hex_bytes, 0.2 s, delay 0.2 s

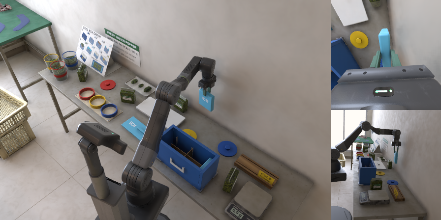R 256 1171 1315, 7 100 6, 75 -10 65, 28. Base. Camera 2261, 0 71 70, 100 0 0

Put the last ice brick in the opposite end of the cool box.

76E5DA70B82F7C4A63FFF800800800
